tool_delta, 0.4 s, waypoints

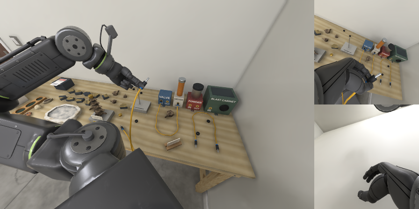R 344 386 -143, 79 -7 61, 25 -87 -42, 30, tips 13 18 104, 20 61 105, 5 60 105, -9 33 56, -18 32 50. L -57 208 324, 83 50 -26, 13 -62 -77, 9, tips 12 -28 105, 19 -50 105, 5 -50 105, -8 -36 47, -18 -35 43. Base. Head 51 43. Camera 1446, 0 68 73, 100 0 0

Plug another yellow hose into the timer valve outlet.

R500500500500500500501t500500500i501501500m500500500r500500500l501500500 L495354577511504441491t503485496i499509496m500505498r500500500l500500500 B500500500 E499500
